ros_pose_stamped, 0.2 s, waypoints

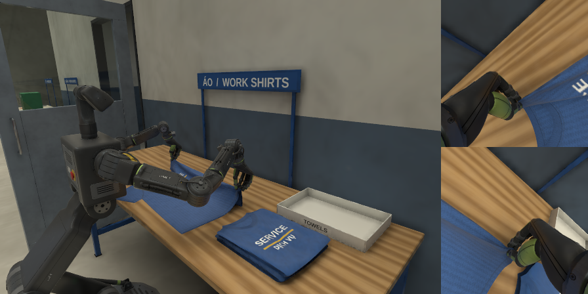R 569 -318 94, -26 0 -97, 97 1 -26, 1, tips 16 31 124, 22 47 125, 6 47 125, -12 46 122, -28 49 109. L 572 296 94, -26 -1 -97, -97 -1 26, 0, tips 16 -31 124, 21 -47 124, 6 -45 125, -12 -47 122, -28 -49 109. Base. Camera -243 -1181 619, 61 75 -26, 77 -64 -3
right_pose: {position: {x: 0.5692, y: -0.3175, z: 0.0941}, orientation: {x: -0.699, y: -0.703, z: 0.091, w: 0.095}}
right_gripper: {position: 0.0010}
right_thumb: {thumb_x: 0.0156, thumb_y: 0.0308, thumb_z: 0.1239}
right_index: {index_x: 0.0216, index_y: 0.0470, index_z: 0.1246}
right_middle: {middle_x: 0.0058, middle_y: 0.0466, middle_z: 0.1254}
right_ring: {ring_x: -0.0124, ring_y: 0.0464, ring_z: 0.1220}
right_little: {little_x: -0.0276, little_y: 0.0492, little_z: 0.1093}
left_pose: {position: {x: 0.5724, y: 0.2958, z: 0.0945}, orientation: {x: 0.704, y: -0.698, z: -0.087, w: 0.095}}
left_gripper: {position: 0.0000}
left_thumb: {thumb_x: 0.0161, thumb_y: -0.0314, thumb_z: 0.1237}
left_index: {index_x: 0.0211, index_y: -0.0467, index_z: 0.1244}
left_middle: {middle_x: 0.0055, middle_y: -0.0445, middle_z: 0.1245}
left_ring: {ring_x: -0.0124, ring_y: -0.0472, ring_z: 0.1219}
left_little: {little_x: -0.0276, little_y: -0.0493, little_z: 0.1093}
base: {forward: 0.0000, left: 0.0000, turn_left: 0.000}

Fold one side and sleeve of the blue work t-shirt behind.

right_pose: {position: {x: 0.5901, y: -0.3176, z: 0.0779}, orientation: {x: -0.698, y: -0.703, z: 0.097, w: 0.101}}
right_gripper: {position: 0.0000}
right_thumb: {thumb_x: 0.0194, thumb_y: 0.0677, thumb_z: 0.1067}
right_index: {index_x: 0.0180, index_y: 0.0277, index_z: 0.1146}
right_middle: {middle_x: 0.0050, middle_y: 0.0369, middle_z: 0.1192}
right_ring: {ring_x: -0.0124, ring_y: 0.0473, ring_z: 0.1220}
right_little: {little_x: -0.0277, little_y: 0.0500, little_z: 0.1093}
left_pose: {position: {x: 0.5931, y: 0.2959, z: 0.0783}, orientation: {x: 0.703, y: -0.696, z: -0.099, w: 0.102}}
left_thumb: {thumb_x: 0.0199, thumb_y: -0.0666, thumb_z: 0.1070}
left_index: {index_x: 0.0178, index_y: -0.0270, index_z: 0.1138}
left_middle: {middle_x: 0.0049, middle_y: -0.0364, middle_z: 0.1197}
left_ring: {ring_x: -0.0124, ring_y: -0.0479, ring_z: 0.1219}
left_little: {little_x: -0.0277, little_y: -0.0500, little_z: 0.1093}
base: {forward: -0.0001, left: -0.0001, turn_left: 0.000}
